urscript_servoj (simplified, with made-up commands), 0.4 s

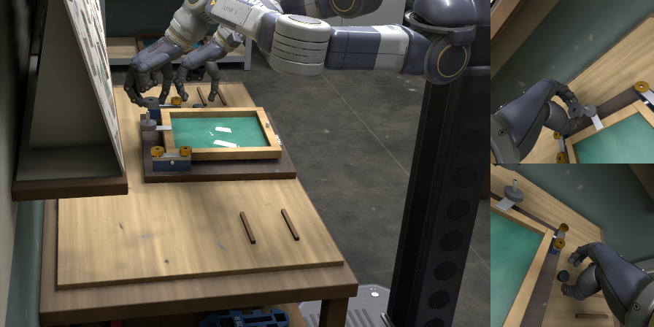R joints 55 67 -85 120 36 -94 71, 457 -204 66, 0 0 -100, 96 -27 0, 47, tips 15 16 125, 24 78 126, 6 77 125, -10 40 66, -21 39 59. L joints 11 98 -92 76 65 -74 66, 590 -18 139, -1 0 -100, -100 6 1, 28, tips 15 -24 125, 24 -67 126, 6 -67 125, -10 -42 56, -22 -42 51. Torso joints 506. Base. Camera 735 1411 727, -22 -86 -46, -97 22 5
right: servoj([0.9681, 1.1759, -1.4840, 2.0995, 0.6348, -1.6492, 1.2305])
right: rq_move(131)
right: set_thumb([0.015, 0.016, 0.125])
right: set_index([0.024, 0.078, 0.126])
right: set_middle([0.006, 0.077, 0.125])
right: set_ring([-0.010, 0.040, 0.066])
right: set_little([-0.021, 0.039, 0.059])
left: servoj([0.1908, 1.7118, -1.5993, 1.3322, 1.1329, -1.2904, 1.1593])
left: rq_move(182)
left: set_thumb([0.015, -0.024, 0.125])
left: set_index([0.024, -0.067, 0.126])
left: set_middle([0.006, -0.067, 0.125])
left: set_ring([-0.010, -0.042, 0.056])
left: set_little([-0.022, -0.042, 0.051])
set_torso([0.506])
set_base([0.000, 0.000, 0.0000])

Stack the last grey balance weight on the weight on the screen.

right: servoj([0.9787, 1.1678, -1.5001, 2.1016, 0.6223, -1.6402, 1.2303])
right: set_thumb([0.015, 0.016, 0.124])
right: set_middle([0.006, 0.076, 0.125])
right: set_ring([-0.010, 0.040, 0.065])
left: servoj([0.1360, 1.6805, -1.6245, 1.2888, 1.0990, -1.2682, 1.1852])
left: rq_move(221)
left: set_thumb([0.016, -0.038, 0.121])
left: set_index([0.023, -0.059, 0.124])
left: set_middle([0.006, -0.061, 0.123])
left: set_ring([-0.011, -0.042, 0.056])
set_base([0.000, 0.000, -0.0001])
